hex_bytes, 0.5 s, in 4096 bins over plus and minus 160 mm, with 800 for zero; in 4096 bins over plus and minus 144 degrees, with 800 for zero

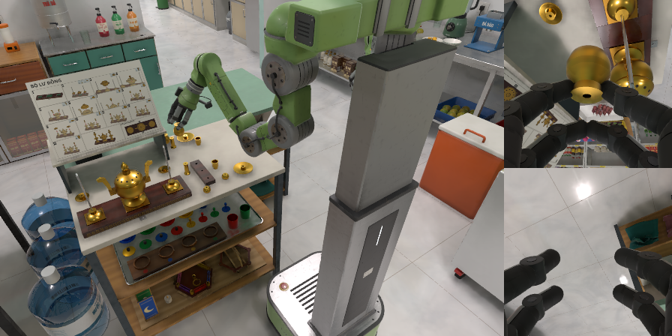R 488 668 1460, -3 97 24, -99 0 -13, 45, tips 18 -31 147, 18 31 147, -18 30 147, -18 -31 147. L -305 617 1088, -57 81 -10, 21 3 -98, 18, tips 19 16 146, 18 -18 147, -18 -6 141, -18 5 141. Base. Camera 901, -2 61 79, 100 3 0

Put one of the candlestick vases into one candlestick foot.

8018047FE800800800A30800800800800800800800800800800800800535AA28F67D68057C0F95800800800800800800800800800800800800800800800
